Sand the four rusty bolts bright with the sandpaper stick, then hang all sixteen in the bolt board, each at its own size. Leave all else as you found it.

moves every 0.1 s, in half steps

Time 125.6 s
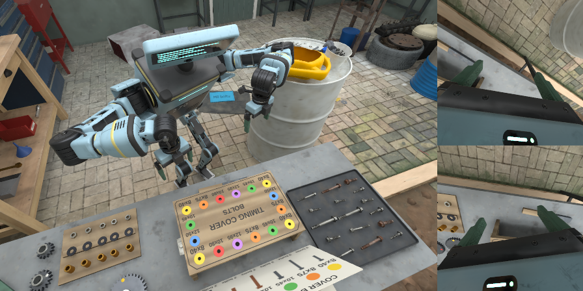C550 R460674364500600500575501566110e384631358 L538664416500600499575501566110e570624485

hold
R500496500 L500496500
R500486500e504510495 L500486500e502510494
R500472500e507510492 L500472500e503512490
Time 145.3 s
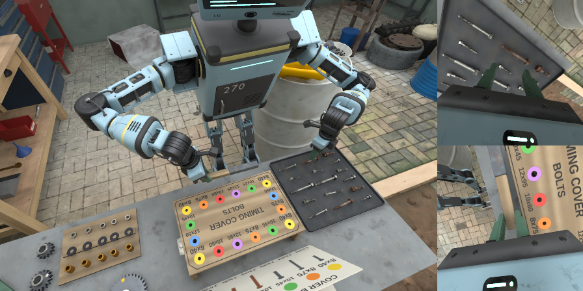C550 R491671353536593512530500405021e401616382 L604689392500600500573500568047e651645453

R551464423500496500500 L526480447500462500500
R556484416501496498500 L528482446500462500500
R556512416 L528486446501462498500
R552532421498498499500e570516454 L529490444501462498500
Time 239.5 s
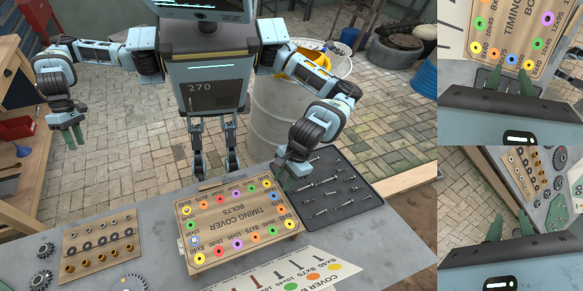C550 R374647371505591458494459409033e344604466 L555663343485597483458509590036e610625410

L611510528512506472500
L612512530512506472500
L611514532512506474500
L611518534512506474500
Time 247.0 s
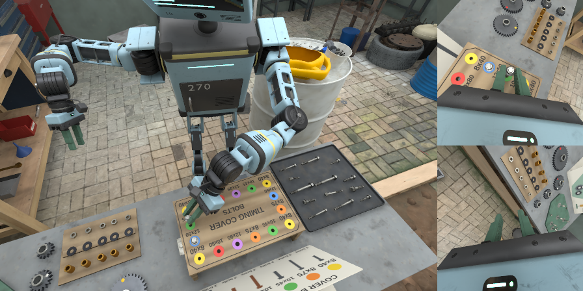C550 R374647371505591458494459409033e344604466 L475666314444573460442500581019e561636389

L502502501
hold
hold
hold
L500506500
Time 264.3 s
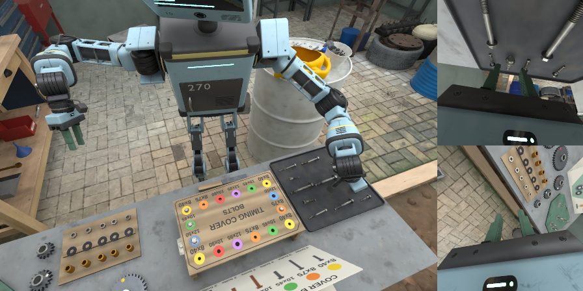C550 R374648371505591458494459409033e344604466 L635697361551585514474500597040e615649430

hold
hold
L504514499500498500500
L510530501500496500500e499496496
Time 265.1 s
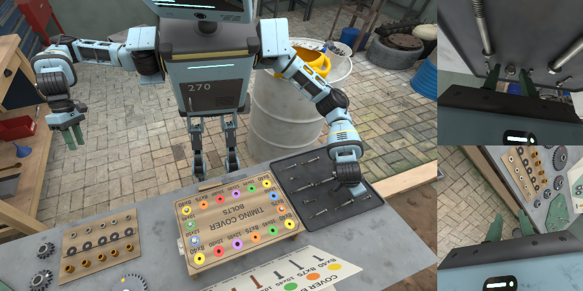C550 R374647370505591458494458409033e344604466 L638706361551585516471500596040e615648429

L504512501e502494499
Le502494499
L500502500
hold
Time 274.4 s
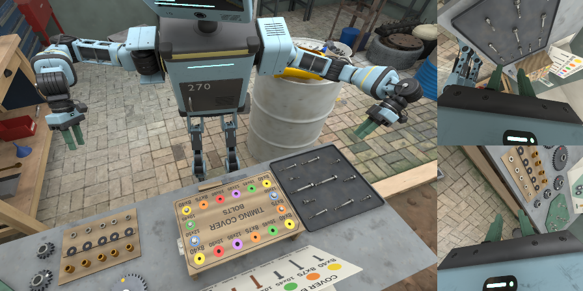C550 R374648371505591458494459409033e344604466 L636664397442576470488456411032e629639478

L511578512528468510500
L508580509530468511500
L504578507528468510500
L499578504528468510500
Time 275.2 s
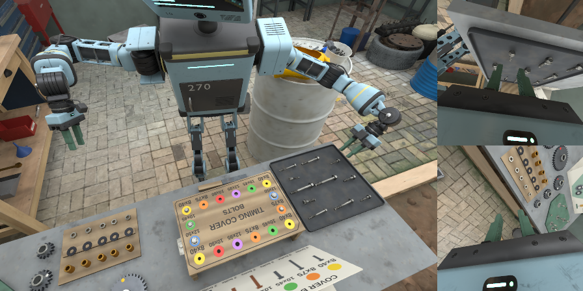C550 R374648370505591458494459409033e344604466 L637694399442578476533495406032e627646477

L498514499508492502500
hold
L500500500500500500500
hold
hold
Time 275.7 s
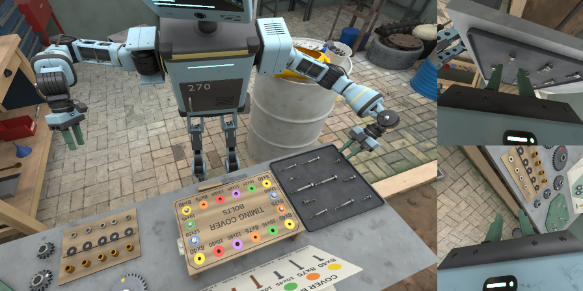C550 R374647371505591458494459409033e344604466 L637697399442578476538500408032e627646476

L496514499
L493526496
L491534495
L491532495
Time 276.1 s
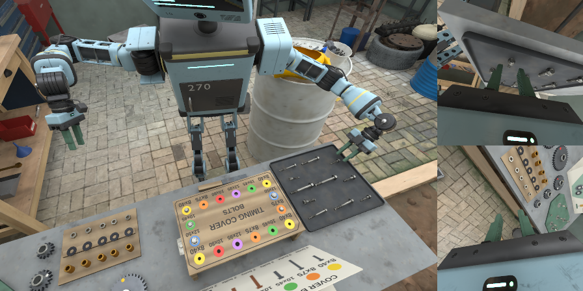C550 R374648371505591458494459409033e344604466 L636702398442578476538500408032e626648475

L493528496500502500500
L495520496
L497512497
hold
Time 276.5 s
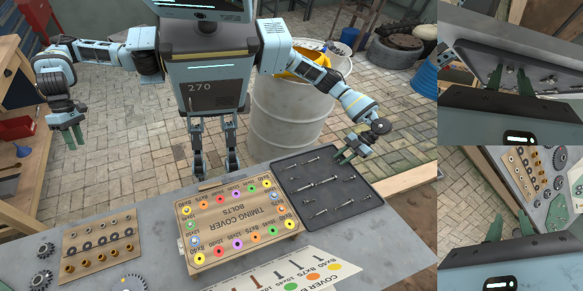C550 R374648370505591458494459409033e344604466 L635707397441578477537500407032e625651474

hold
L500500500498500499468
hold
L499500502500500500500
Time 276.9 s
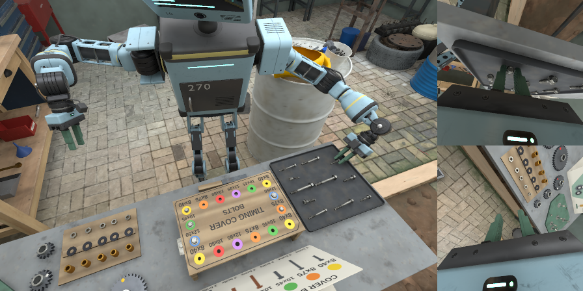C550 R374648371505591458494459409033e344604466 L635707397442578476538499407016e624651474

hold
L500500500
hold
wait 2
L498486499
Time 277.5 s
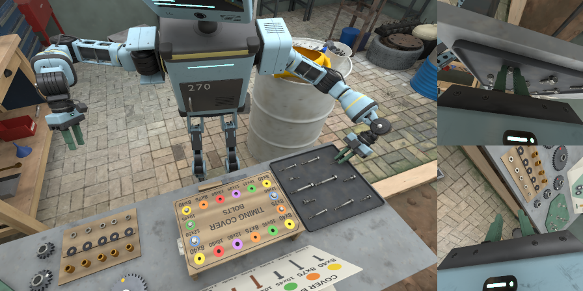C550 R374648371505591458494459409033e344604466 L635707397442578476538500407015e624651474

L497466497
L490440493497506497500
L479420486492512493500e511474514
L466412473487520488500e510476509
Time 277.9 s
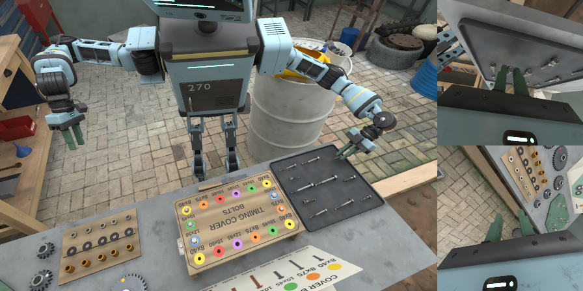C550 R374647371505591458494459409033e344604466 L632695396443579476533496406015e627646477

L454416466482526484500
L445426459480528482500
L439432453480528484500
L432442449480528484500
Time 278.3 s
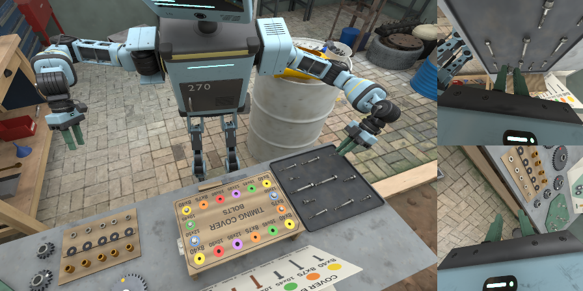C550 R374647371505591458494459409033e344604466 L621678387449583476512480403015e629641475

L426448447480528484500
L424454445480526484500e505488456
L425460443480526482500e499502446
L422464440480528482500
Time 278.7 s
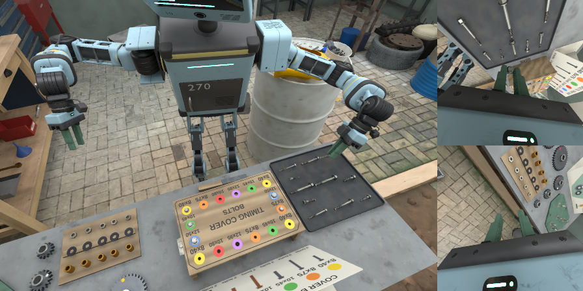C550 R374647371505591458494459409033e344604466 L604668376456586474489466407015e630638465

L420468439480528484500
L418470439480528484500
L418474439480528482500
L416476438480528482500
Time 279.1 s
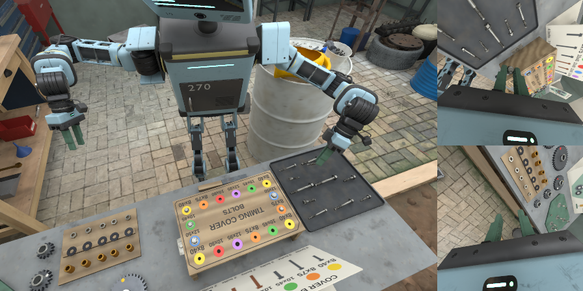C550 R374647371505591458494459409033e344604466 L587662362462587470464456417015e626643448

L416478438480528484500
L418482439480528484500
L418484439480526482500
L416486438480526482500
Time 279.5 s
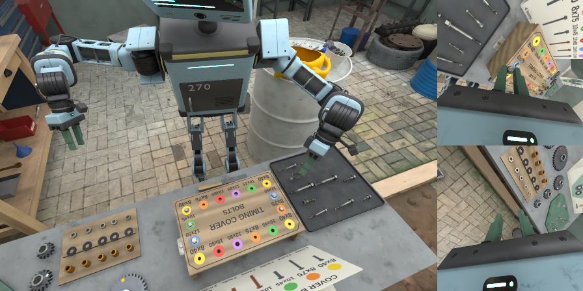C550 R374647371505591458494459409033e344604466 L569657349467588465442452434015e616647429

L414488438480528482500
L414490438480528484500
L416492438480528484500
L416494438478528481500
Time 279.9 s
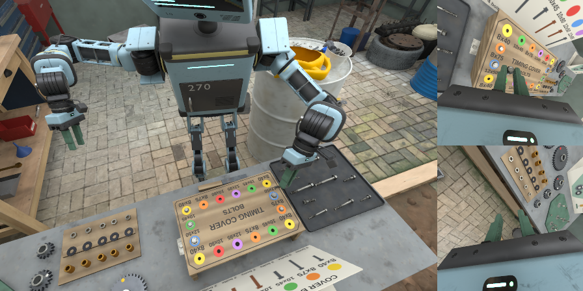C550 R374648371505591458494459409033e344604466 L550655335471586459424453455015e604646413

L416494438478528481500
L414496438480526484500
L414500438480526484500
L414502438480528482500
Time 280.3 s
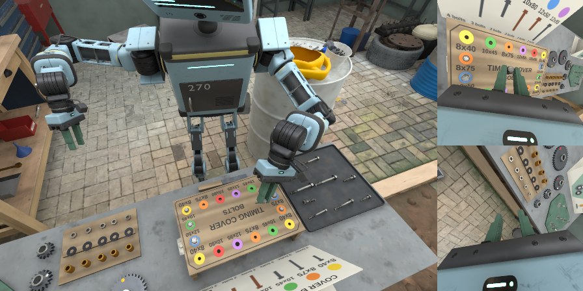C550 R374648371505591458494459409033e344604466 L533654323473584453412458476015e590643401

L416504438480528482500
L413506439480528484500
L413508439480528484500
L416512438480528482500
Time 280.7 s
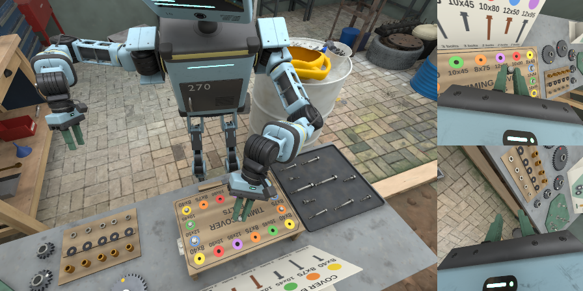C550 R374648371505591458494459409033e344604466 L515655310474580447405470501015e575638392

L416516438480526482500
L416522438480526484500
L417526441480528484500
L430534448480528484500
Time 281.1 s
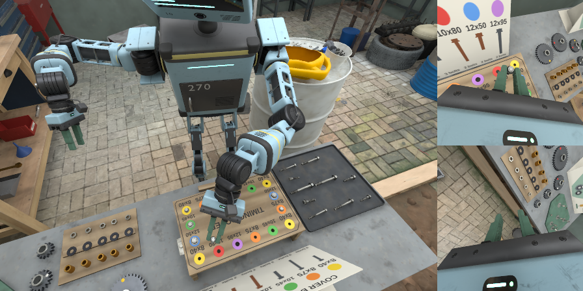C550 R374648371505591458494459409033e344604466 L496659296473576441404485524015e555633387

L445538461482524484500
L467536476486518490500
L487528488492512493500
L499518496
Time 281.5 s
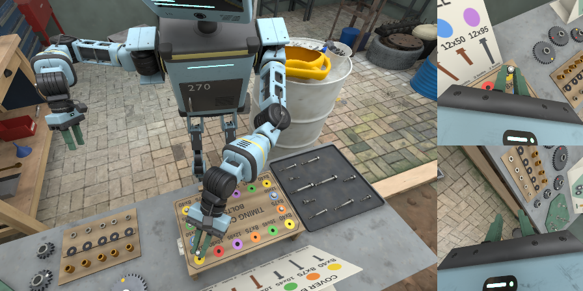C550 R374648370505591458494459409033e344604466 L485667289471571436409500541015e545632387

hold
hold
hold
hold
L498512499502500501500
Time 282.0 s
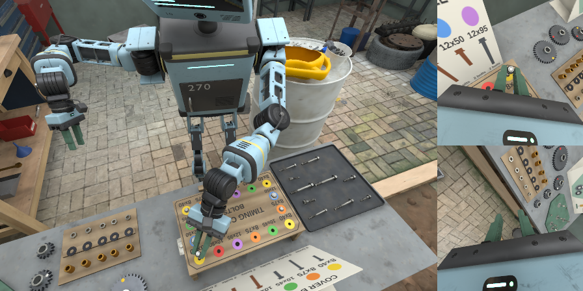C550 R374648371505591458494459409033e344604466 L486668288471571436409500542015e545633387

L496522501503500503500
L496524501
L500522500500500500500
L500526500
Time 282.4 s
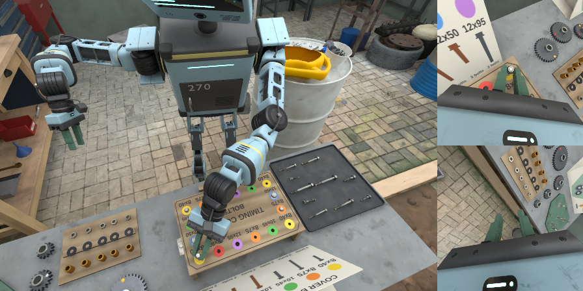C550 R374648371505591458494459409033e344604466 L485672288470572437409499542015e543634388

L499530502
L499526502
L500520500
L500512500
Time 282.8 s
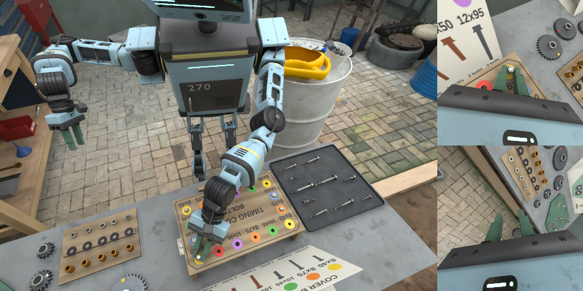C550 R374648371505591458494459409033e344604466 L485678289470572437409499542015e542636389

hold
hold
L500500500500500500512
hold
hold
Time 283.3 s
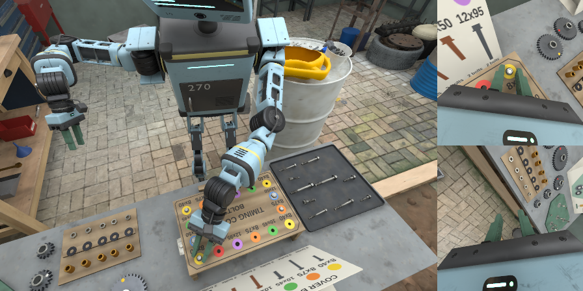C550 R374648371505591458494459409033e344604466 L485678289470572437409499542027e542636389

hold
L502498501
L503486503
L510472507
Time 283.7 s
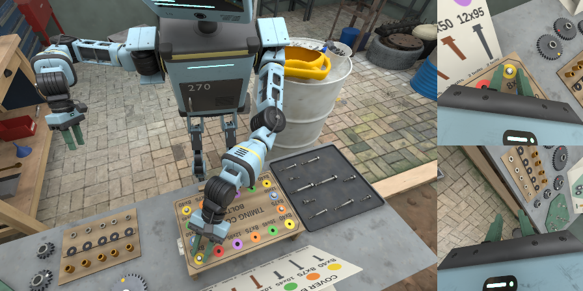C550 R374648371505591458494459409033e344604466 L485677289470572437409499542027e543636389

L530456517503496503500
L552446530507492506500
L568448538512484510500
L579456544516478515509
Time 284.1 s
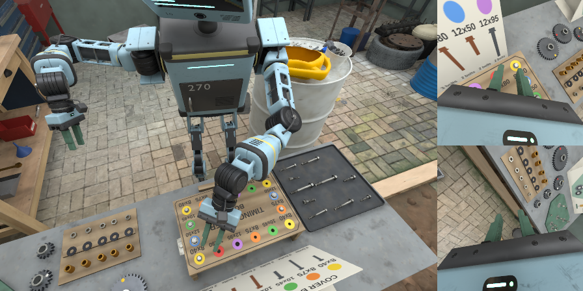C550 R374648370505591458494459409033e344604466 L495667295471573438407493535027e558637389

L582464547518474516500e580516517
L587470546520474516500e575516522
L589474547520474518500
L590476547520472518500
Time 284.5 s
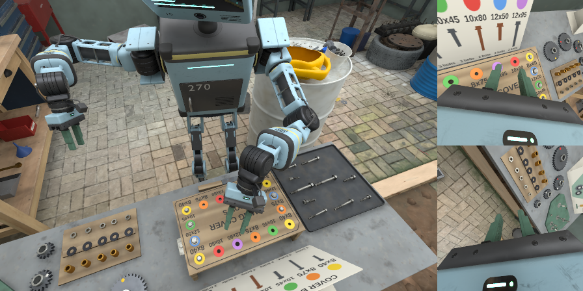C550 R374647370505591458494459409033e344604466 L513659305473578443404478515036e575640393

L590482549520472516500
L588486548520474516500
L590488547520474518500
L592490548520472518500
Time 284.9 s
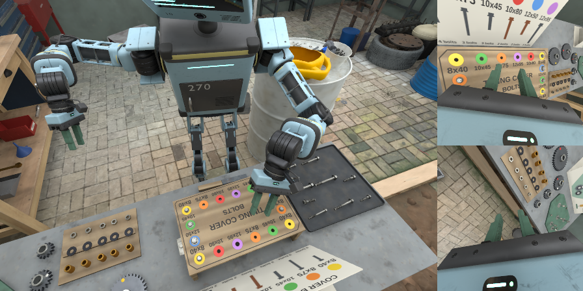C550 R374648371505591458494459409033e344604466 L533656315473582449407464492036e590642400

L592490548520472518500
L590492549520474516500
L590496549520474516500
L589498547520474518500
